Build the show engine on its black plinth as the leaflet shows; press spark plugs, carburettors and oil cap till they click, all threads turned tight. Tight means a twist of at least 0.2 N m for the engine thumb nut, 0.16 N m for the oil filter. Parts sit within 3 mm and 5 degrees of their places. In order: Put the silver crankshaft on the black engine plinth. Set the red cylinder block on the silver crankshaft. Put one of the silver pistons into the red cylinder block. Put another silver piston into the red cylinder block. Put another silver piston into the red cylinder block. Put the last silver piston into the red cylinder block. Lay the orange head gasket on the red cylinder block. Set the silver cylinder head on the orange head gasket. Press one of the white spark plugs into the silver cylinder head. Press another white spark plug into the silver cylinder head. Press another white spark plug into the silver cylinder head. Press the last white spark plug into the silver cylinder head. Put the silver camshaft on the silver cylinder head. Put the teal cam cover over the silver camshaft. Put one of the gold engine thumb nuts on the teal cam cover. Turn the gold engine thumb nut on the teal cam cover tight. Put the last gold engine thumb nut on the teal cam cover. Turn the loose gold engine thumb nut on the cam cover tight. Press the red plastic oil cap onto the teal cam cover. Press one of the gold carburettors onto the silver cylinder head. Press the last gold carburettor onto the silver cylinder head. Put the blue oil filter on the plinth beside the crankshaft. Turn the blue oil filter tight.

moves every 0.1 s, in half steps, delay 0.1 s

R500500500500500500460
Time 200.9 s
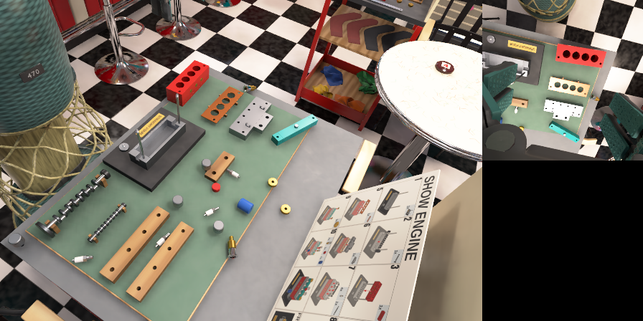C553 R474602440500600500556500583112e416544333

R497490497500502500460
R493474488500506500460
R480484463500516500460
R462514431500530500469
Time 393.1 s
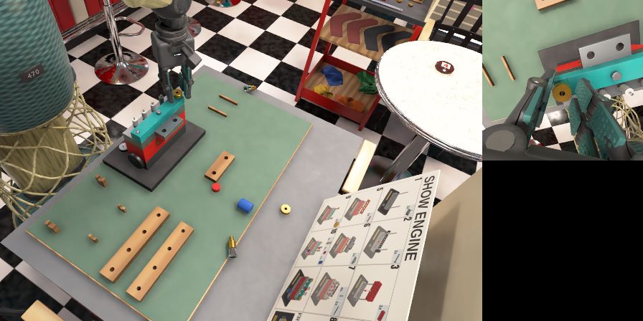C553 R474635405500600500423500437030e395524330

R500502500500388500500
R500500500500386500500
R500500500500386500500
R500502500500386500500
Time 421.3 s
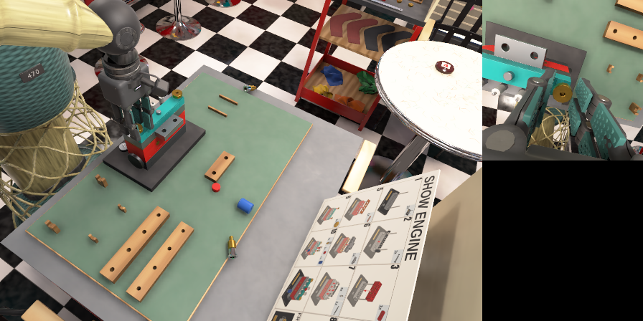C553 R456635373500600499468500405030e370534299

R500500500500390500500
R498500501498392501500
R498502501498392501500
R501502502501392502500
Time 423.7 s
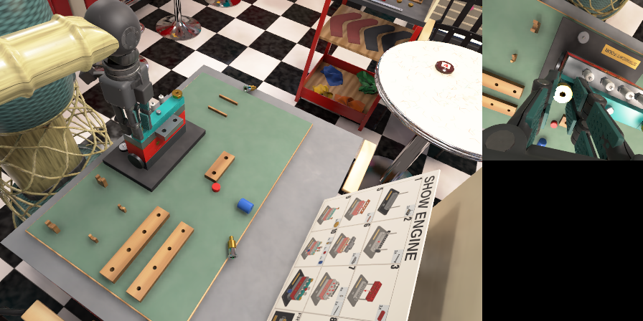C553 R456635373500600500555500584021e378568281

R502502499500606500500
R502502499500610500500
R502502499499610498500
R502500499499612498500e489462515
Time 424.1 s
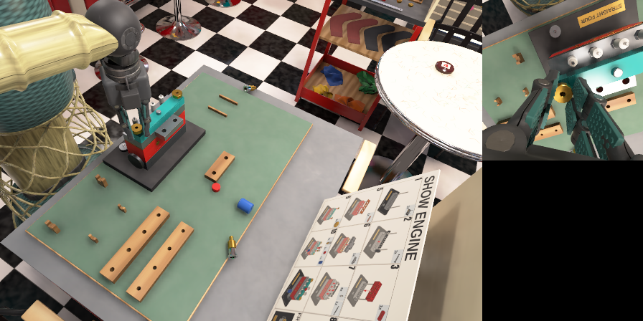C553 R456635373500600500598500519021e376560284

R502500499499610498500
R502500499499610498500
R502500499499610498500
R502500499499612498500
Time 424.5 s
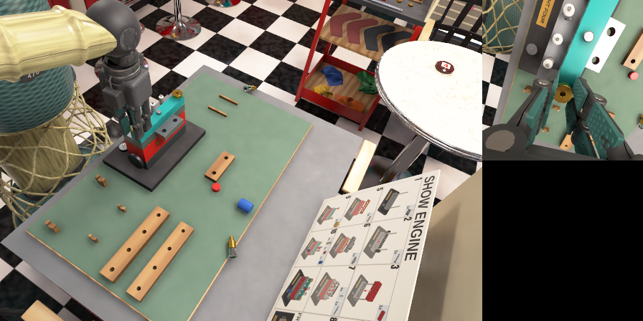C553 R456635373500600500582500443021e374551288

R502500499497612499500
R502500499497612499500e492454527
R502500499499610498500
R502500499499610498500
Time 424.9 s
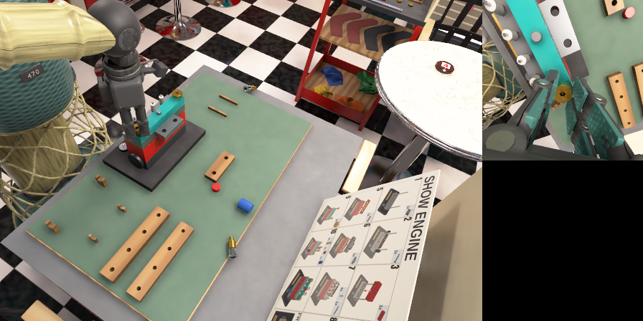C553 R456635373500600500514500401021e372542294

R502500499499610498500
R502500499498612501500
R502500499498616501500
R502500499497616499500
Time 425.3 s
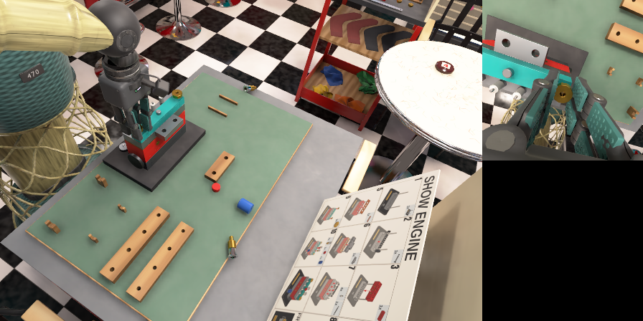C553 R456635373500600500436500423021e370530303

R500500500497614499500
R500500500497616499500
R500500500498616501500
R501500502500614500500
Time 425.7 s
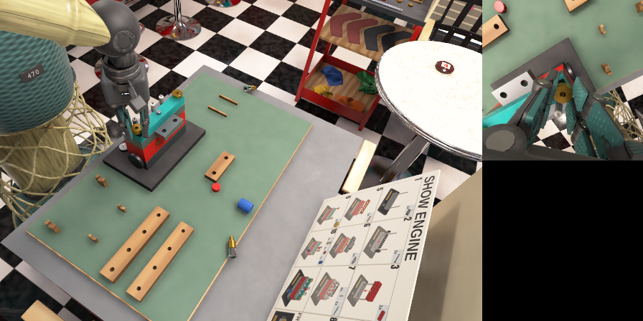C553 R456635373500600500400500498021e368516317

R501500502498614501500
R501500502498612501500
R501498502497604499500
R502498499497566499500
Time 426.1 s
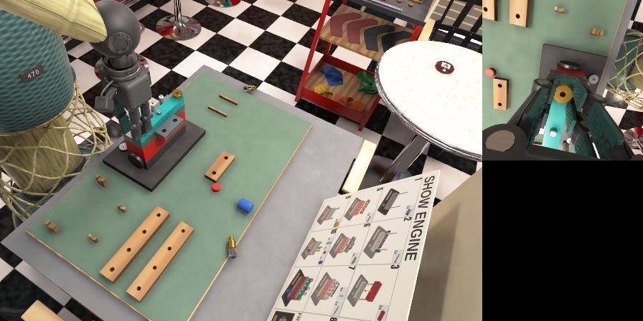C553 R456636373500600500431500572021e367505336

R502498499497524499500
hold
hold
R503498501500500500510
